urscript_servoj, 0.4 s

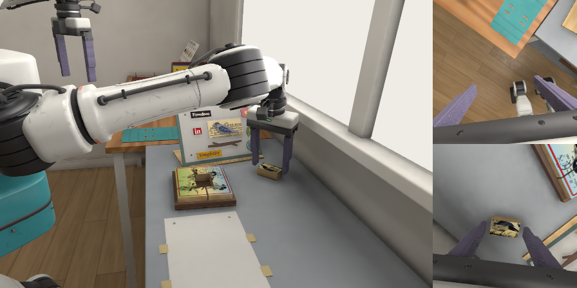R joints 107 41 -120 62 -72 73 18, 614 -363 36, 14 0 -99, 1 100 0, 82. L joints 131 44 -103 95 -60 103 -129, 428 227 244, 0 0 -100, 0 -100 0, 128. Torso joints 209. Base. Camera -113 -662 422, 77 51 -39, 57 -82 3
servoj([1.8715, 0.7079, -2.0934, 1.0901, -1.2592, 1.2661, 0.3128]) # right
rq_move(92) # right
servoj([2.2868, 0.7664, -1.8062, 1.6575, -1.0385, 1.7966, -2.2501]) # left
rq_move(0) # left
set_torso([0.209])
set_base([0.000, 0.000, 0.0000])

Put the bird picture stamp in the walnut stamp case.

servoj([1.8736, 0.7132, -2.0944, 1.1012, -1.2644, 1.2584, 0.3198]) # right
rq_move(172) # right
